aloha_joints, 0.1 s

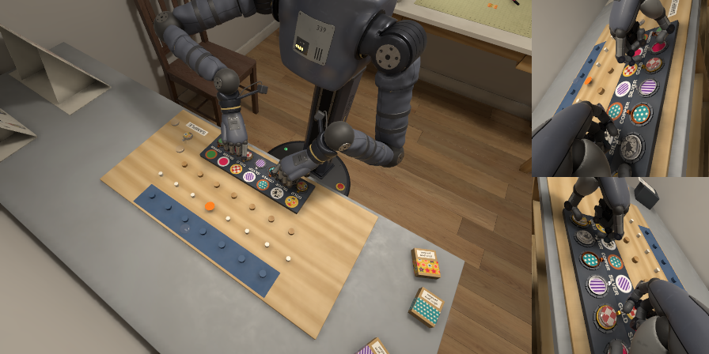R joints 71 39 -92 124 47 -57 40, 414 -17 859, 0 0 -100, 60 80 0, 24, tips 16 20 106, 16 74 108, 6 43 74, -10 41 65, -22 39 60. L joints 1 20 -5 137 -144 96 170, 389 167 858, 0 0 -100, -78 62 0, 24, tips 16 -20 106, 16 -74 107, 6 -44 74, -10 -40 66, -22 -39 59. Torso joints 664. Base. Camera 785 420 1582, -41 -36 -84, -67 74 1
[0.017, 0.356, -0.092, 2.396, -2.507, 1.679, 2.972, 0.25, 0.016, -0.020, 0.106, 0.016, -0.074, 0.107, 0.006, -0.044, 0.074, -0.010, -0.040, 0.066, -0.022, -0.039, 0.059, 1.242, 0.679, -1.606, 2.172, 0.821, -0.995, 0.703, 0.25, 0.016, 0.020, 0.106, 0.016, 0.074, 0.108, 0.006, 0.043, 0.074, -0.010, 0.041, 0.065, -0.022, 0.039, 0.060, 0.664, 0.000, 0.000, 0.000]

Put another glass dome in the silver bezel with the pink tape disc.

[0.011, 0.394, -0.027, 2.399, -2.411, 1.689, 2.925, 0.25, 0.016, -0.020, 0.106, 0.016, -0.074, 0.107, 0.006, -0.044, 0.074, -0.010, -0.040, 0.066, -0.021, -0.039, 0.059, 1.270, 0.827, -1.619, 2.188, 0.907, -0.907, 0.582, 0.25, 0.016, 0.020, 0.106, 0.016, 0.074, 0.108, 0.006, 0.043, 0.074, -0.010, 0.040, 0.066, -0.021, 0.039, 0.059, 0.665, 0.000, 0.000, 0.000]
